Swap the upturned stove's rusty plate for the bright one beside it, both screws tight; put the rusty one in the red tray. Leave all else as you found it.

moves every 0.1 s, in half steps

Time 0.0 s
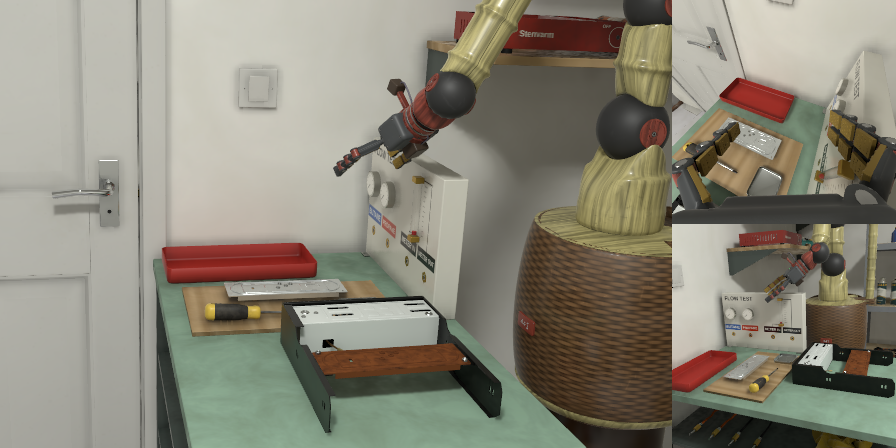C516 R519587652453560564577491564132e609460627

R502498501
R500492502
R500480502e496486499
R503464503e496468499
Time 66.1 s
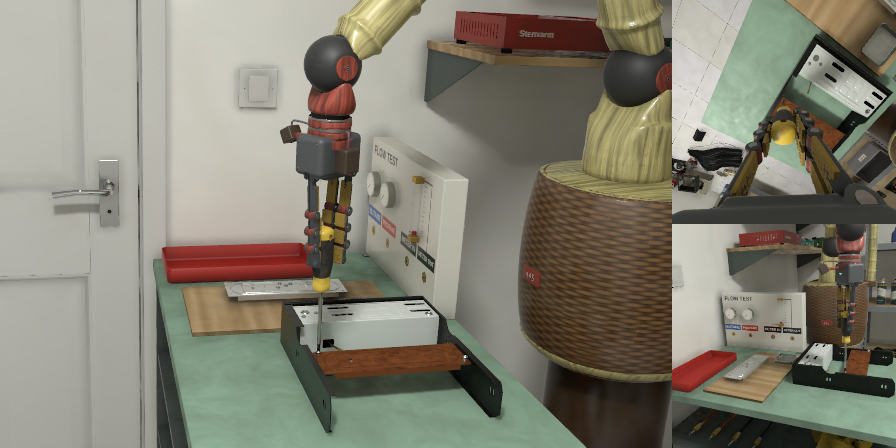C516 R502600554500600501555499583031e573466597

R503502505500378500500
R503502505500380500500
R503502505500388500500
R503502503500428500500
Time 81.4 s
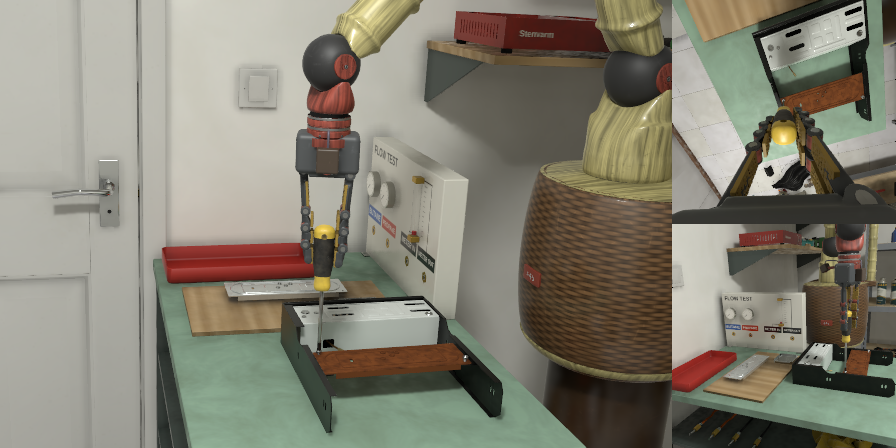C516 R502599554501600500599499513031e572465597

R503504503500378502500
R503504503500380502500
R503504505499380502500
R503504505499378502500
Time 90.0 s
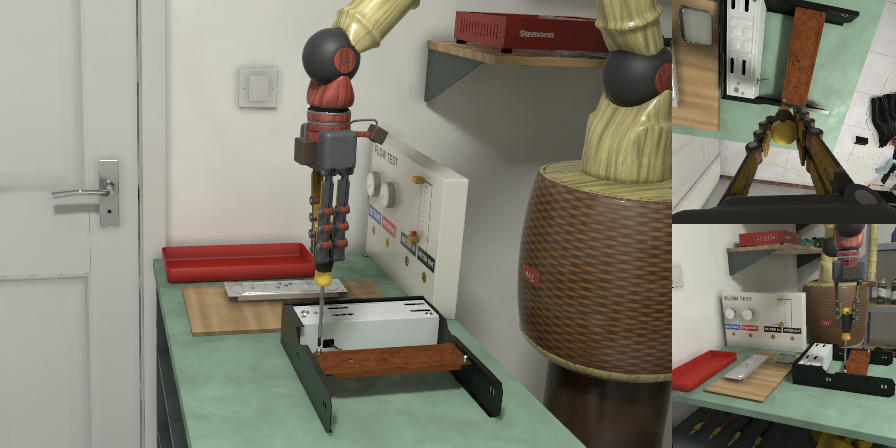C516 R502598554501600500537500407031e573464598

R503496503500620500500
R501496504500620500500
R503496503500620500500
R503496503500620502500
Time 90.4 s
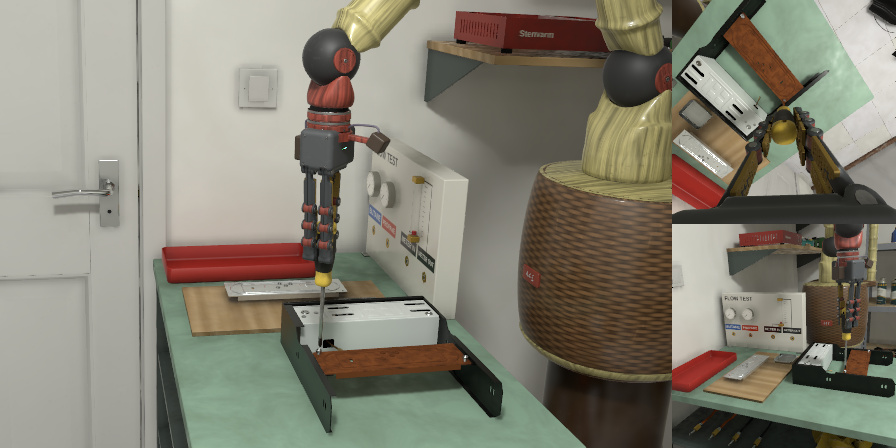C516 R502597555501600499452500412031e573463598

R502496501500618502500
R502496501500618500500
R500496502498612500500
R501506504500572500500
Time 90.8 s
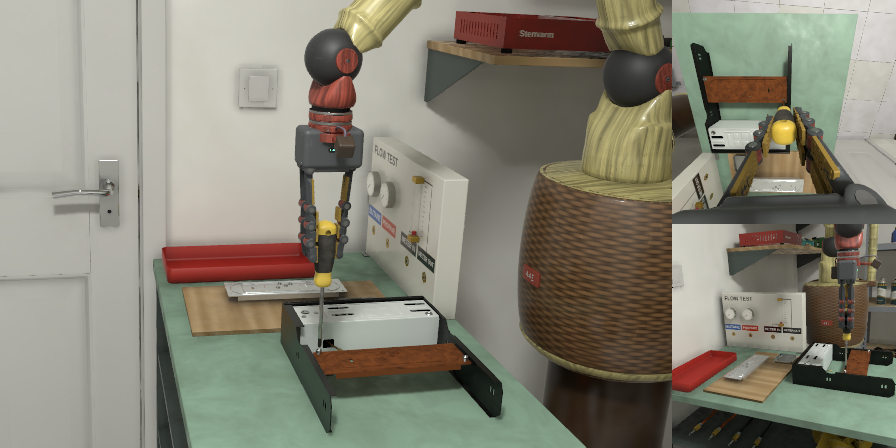C516 R502598555500600499403500475031e574463598

R503516503500520500500
R502512501500456500500
R503504503500406500500
R503504503498384500500
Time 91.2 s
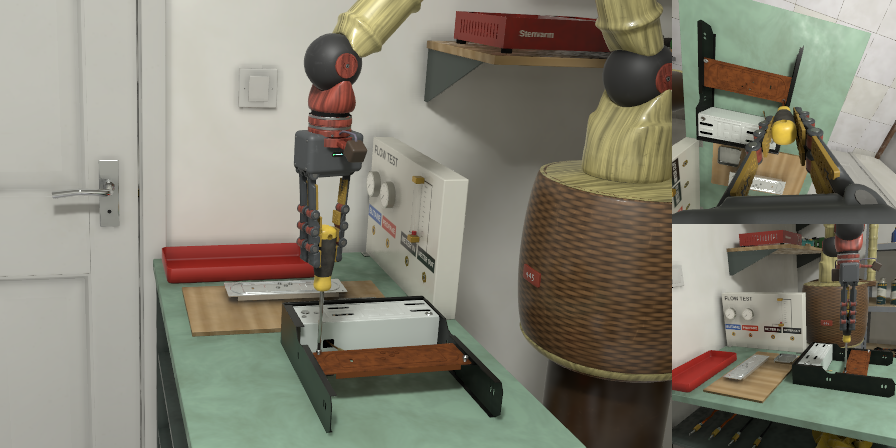C516 R502599554500600499420500439031e573464598

R503504503500380500500
R503504503500378500500
R503504503500378500500
R503504503500378500500
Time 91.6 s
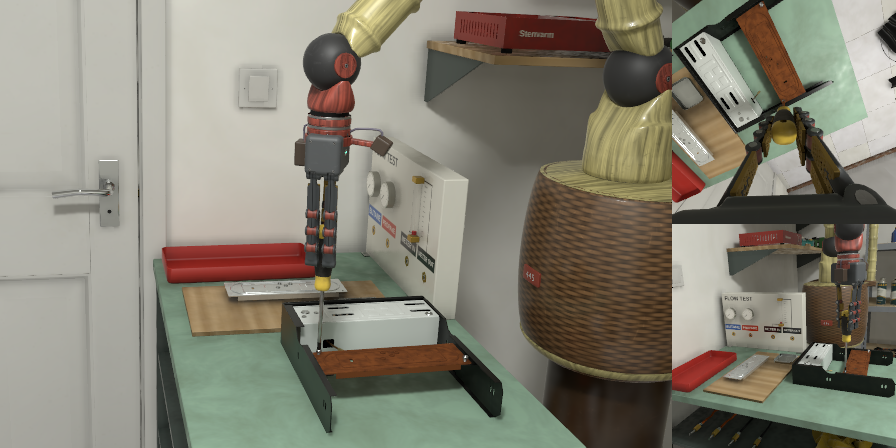C516 R502599554501600499495499400031e573465598

R503504503500378500500
R503504503500378500500
R503504503500378500500
R503504503500378500500
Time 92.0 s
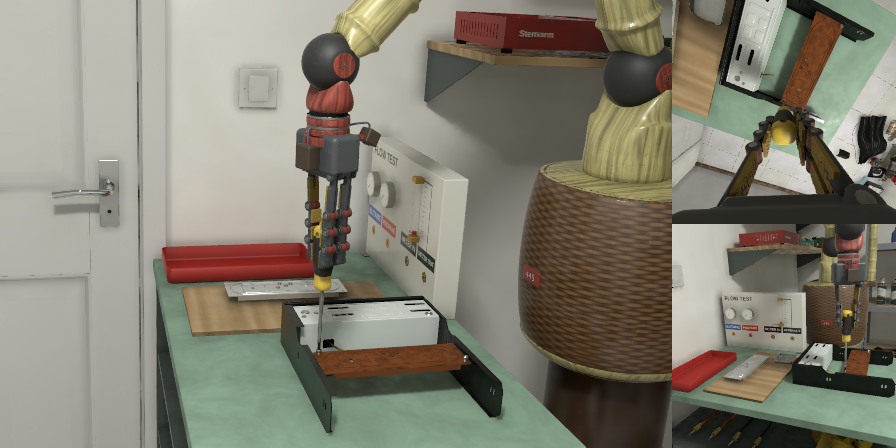C516 R502599554501600500573499432031e572465597

R503504503500378500500
R505504503500378502500
R505504505500378502500
R503504505500380502500
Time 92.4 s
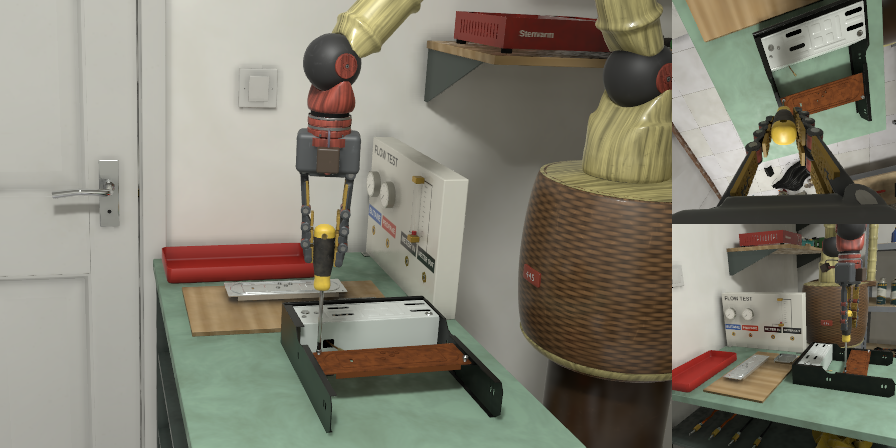C516 R502599554501600501599499513031e573465597

R503504505500380500500
R503504505500378500500
R503504505500378502500
R503504505500378502500
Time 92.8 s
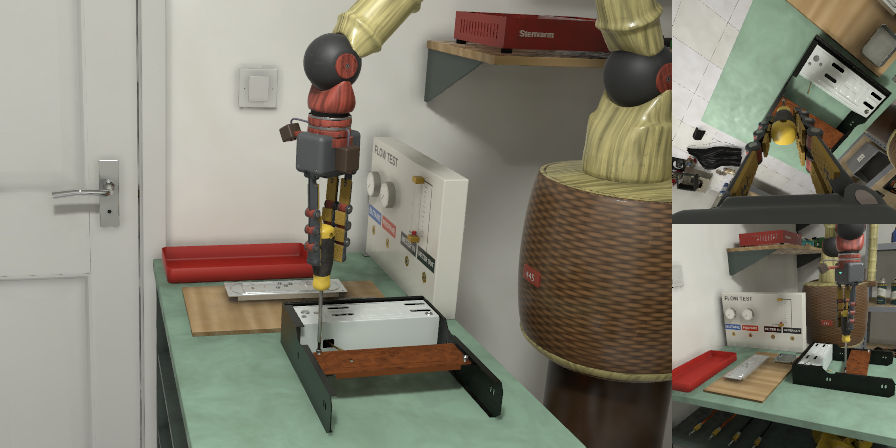C516 R502599554500600500555499584031e573465597

R503504503500378502500
R503504503500378502500
R503504505499386502500
R503504505498426500500
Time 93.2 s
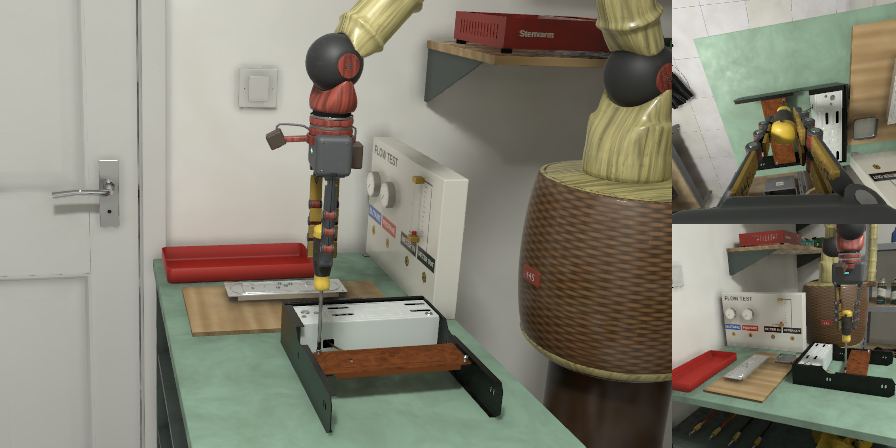C516 R502599554500600500476500597031e573464597

hold
hold
R503504503500498502500
hold
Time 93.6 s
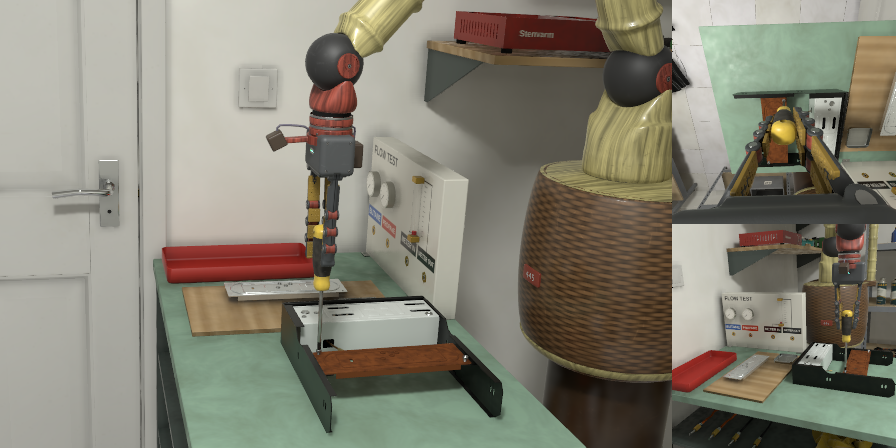C516 R502599554500600500471500596031e573464597

hold
R501494504
R501484504498508500500
R501482504500548500500
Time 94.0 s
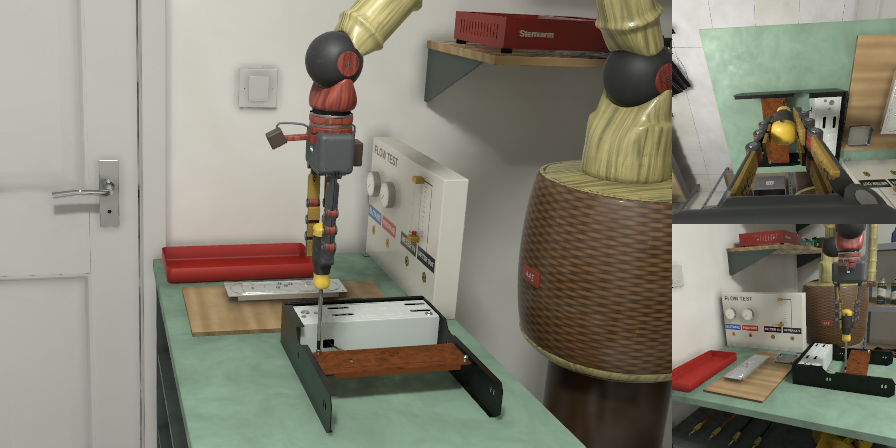C516 R502598554499600500477500597031e574464598

R503488503500592502500
R505494503500614502500
R502496501500618500500
R500496502500620500500
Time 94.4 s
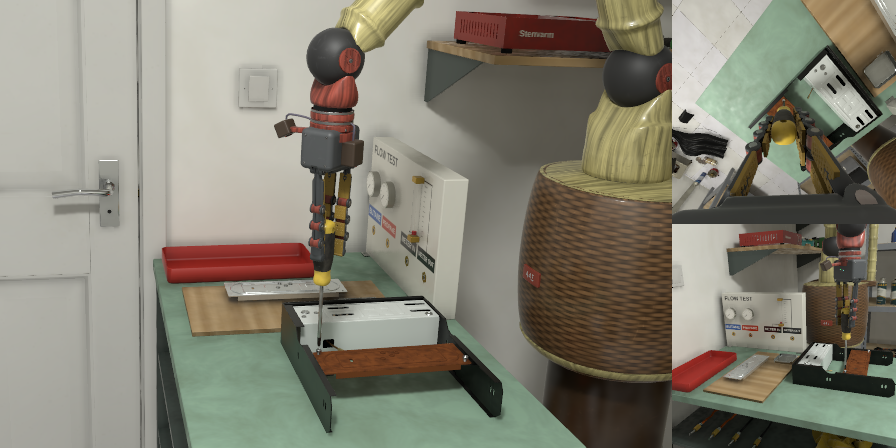C516 R502597554500600501555500583031e574463598

R501496504500620500500
R501496504500620500500
R501496504500618500500
R503496503500618500500
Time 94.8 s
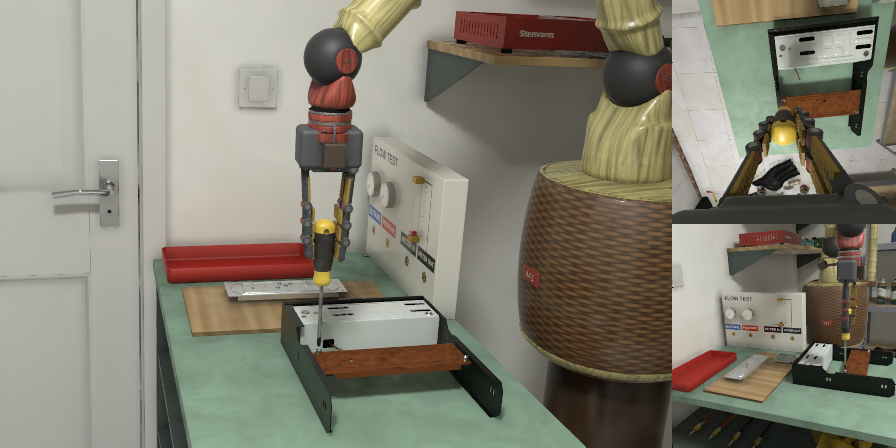C516 R502597554500600501599500512031e574463597

R502496501500620500500
R502496501500620500500
R501496504500620500500
R501496504500620500500
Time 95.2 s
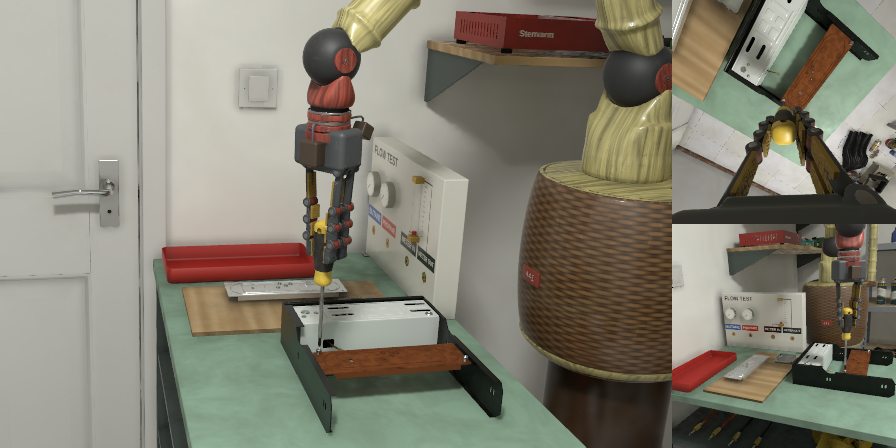C516 R502597554501600500572499431031e573463598

R501496504500620500500
R501496504500618500500
R503494503500618500500
R503494503500620502500
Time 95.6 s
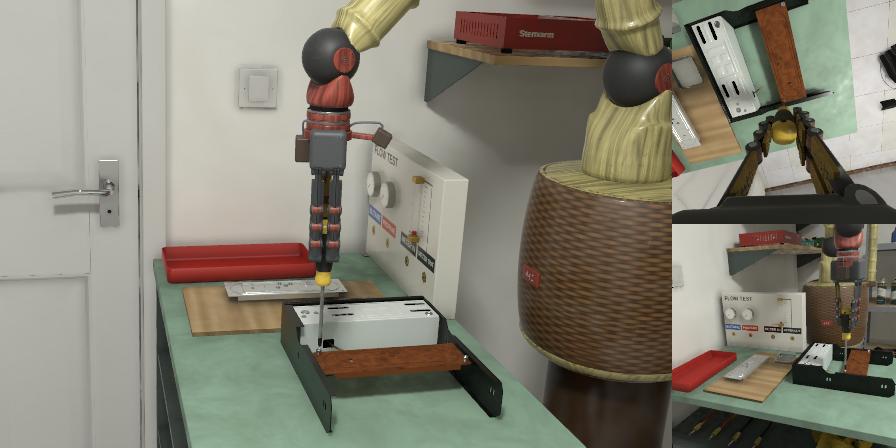C516 R502597555501600500494500400031e573463598

R503496503500620502500
R503496503500620500500
R502496501500620500500
R500496502500618500500
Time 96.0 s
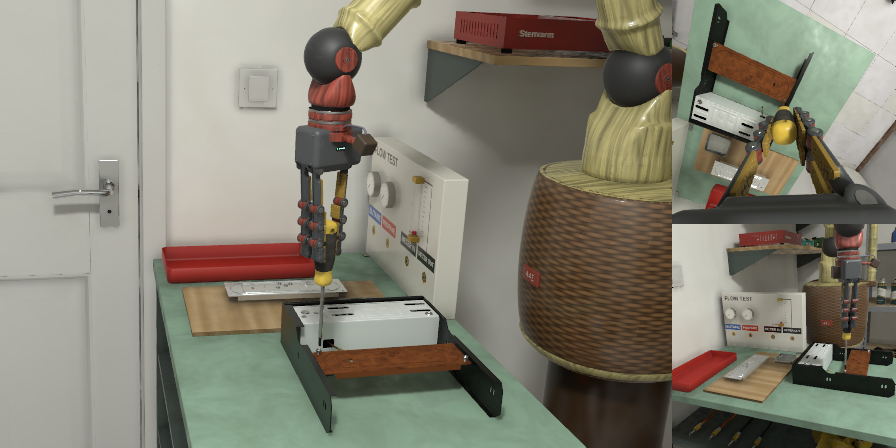C516 R502597554500600500419500441031e574463598

R503498503500610500500
R503508503499572502500
R503516503499520502500
R503512503500456500500
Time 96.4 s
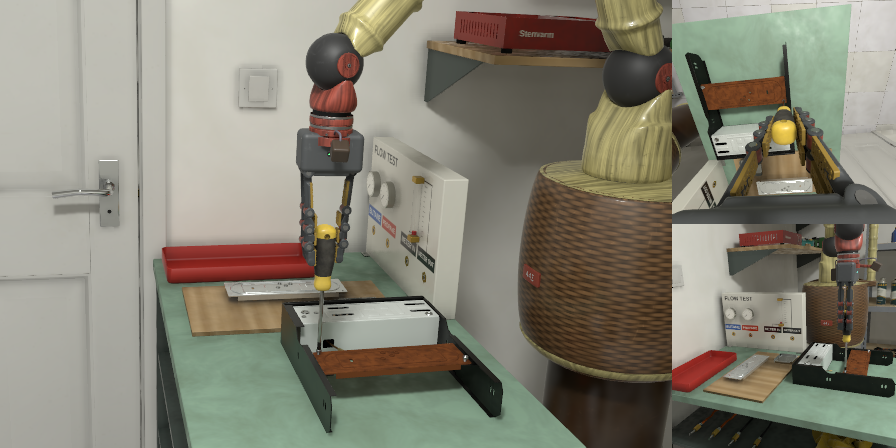C516 R502599555499600499403499477031e573464598

R501504504500408500500
R501504504500384500500
R501504504500378500500
R502504501500378500500
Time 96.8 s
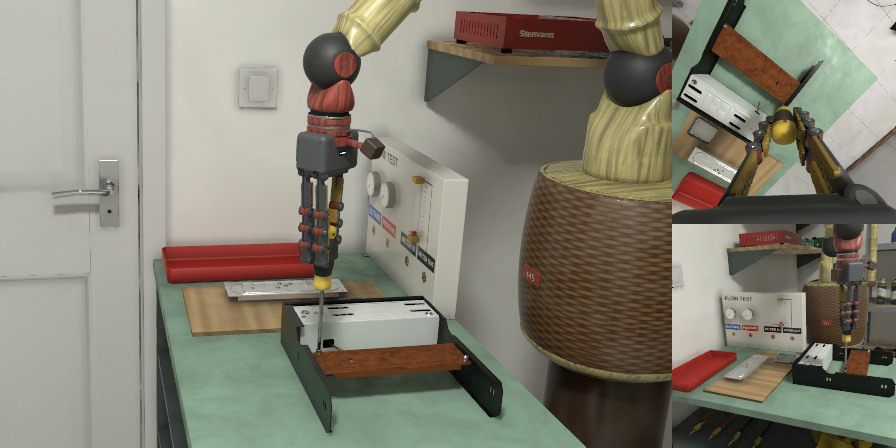C516 R502599554501600499453499412031e573464598

R503504503500378500500
R503504503500378500500
R503504503500378500500
R503504503500378500500
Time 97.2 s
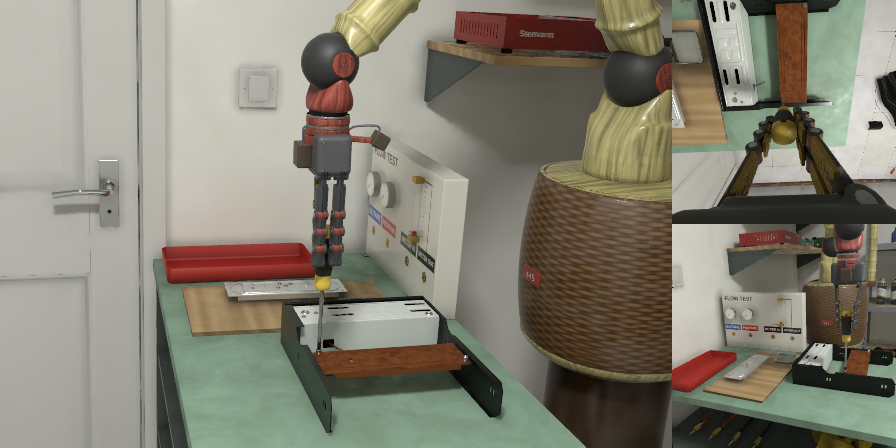C516 R502599554501600500538499407031e572465597

R503504503500378502500
R505504503500380502500
R503504503500380502500
R503504503500378500500
